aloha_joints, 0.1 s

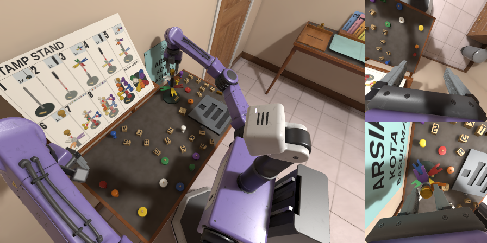R joints 110 54 90 52 -35 -142 -50, 567 -501 986, 0 0 -100, -97 -25 0, 38. L joints 156 21 40 57 26 -147 78, 492 252 1197, 0 0 -100, 0 100 0, 94. Torso joints 597. Base. Camera 209 272 1673, 18 -55 -81, -91 -41 8
[2.726, 0.373, 0.691, 0.998, 0.446, -2.565, 1.367, 1.00, 1.923, 0.934, 1.570, 0.903, -0.605, -2.486, -0.877, 0.41, 0.597, 0.000, 0.000, 0.000]

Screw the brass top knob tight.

[2.725, 0.373, 0.691, 0.998, 0.446, -2.565, 1.367, 1.00, 1.923, 0.933, 1.569, 0.902, -0.605, -2.486, -0.878, 0.00, 0.597, 0.000, 0.000, 0.000]
